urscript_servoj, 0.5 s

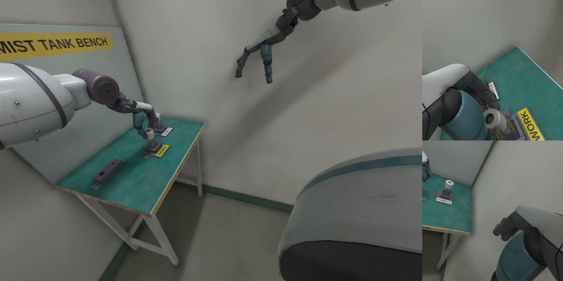R joints 59 138 -38 107 -35 39 158, 516 -658 1105, 0 0 -100, 100 0 0, 119, tips 21 -14 152, 30 130 154, 6 130 155. L joints 133 9 -96 82 89 -50 13, 773 -269 909, 1 1 -100, -46 89 0, 31, tips 22 -33 153, 34 -83 154, 9 -84 154. Torso joints 289. Base. Camera 232 -65 1251, 52 -60 -61, -75 -66 0
servoj([1.0228, 2.4166, -0.6600, 1.8728, -0.6050, 0.6807, 2.7493]) # right
rq_move(0) # right
set_thumb([0.021, -0.014, 0.152]) # right
set_index([0.030, 0.130, 0.154]) # right
set_middle([0.006, 0.130, 0.155]) # right
servoj([2.3238, 0.1605, -1.6715, 1.4391, 1.5596, -0.8790, 0.2274]) # left
rq_move(189) # left
set_thumb([0.022, -0.033, 0.153]) # left
set_index([0.034, -0.083, 0.154]) # left
set_middle([0.009, -0.084, 0.154]) # left
set_torso([0.289])
set_base([0.000, 0.000, 0.0000])

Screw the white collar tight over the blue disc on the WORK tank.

servoj([1.0204, 2.4157, -0.6596, 1.8725, -0.6056, 0.6800, 2.7497]) # right
servoj([2.1714, 0.0672, -1.4527, 1.1350, 1.9471, -1.1940, -0.8034]) # left
rq_move(221) # left
set_thumb([0.023, -0.049, 0.149]) # left
set_index([0.033, -0.075, 0.153]) # left
set_middle([0.009, -0.077, 0.151]) # left
set_base([0.000, 0.000, 0.0002])
